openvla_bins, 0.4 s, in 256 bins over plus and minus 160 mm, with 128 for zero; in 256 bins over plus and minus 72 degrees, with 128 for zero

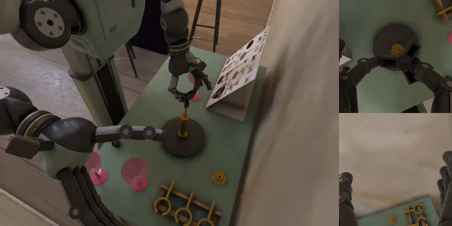R -50 98 276, 89 44 -10, -45 88 -18, 126, tips 0 -75 145, 23 74 147, 0 74 147, -23 74 147. L 61 -65 653, 21 80 57, -82 46 -35, 38, tips 0 29 144, 23 -77 145, 0 -26 146, -23 -77 145. Base. Camera 761, 1 -60 -80

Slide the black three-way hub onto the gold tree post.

128 128 128 128 128 128 255 128 128 128 128 128 128 128 128 128 128 128 128 132 140 140 128 128 128 48 128 128 128 128 128 128 128 128 128 128 128 128 128 128 128
